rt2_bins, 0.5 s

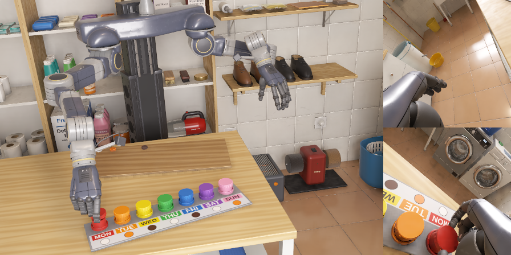R 700 -466 37, 0 0 -100, 96 -28 0, 24, tips 17 19 107, 17 71 109, 6 45 63, -10 43 56, -22 42 51. L 463 278 113, 0 0 -100, -100 1 0, 96, tips 15 12 123, 21 -106 124, 4 -106 125, -13 -107 122, -28 -104 102. Base. Camera 1666 -649 691, -82 41 -40, 47 88 -7

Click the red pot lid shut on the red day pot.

0 129 127 123 128 128 128 170 127 123 129 127 136 128 128 127 132 128 128 131 128 127 131 128 128 128 128 128 128 0 128 128 128 128 128 128 128 128 128 128 128 128 128 128 128 128 128 128
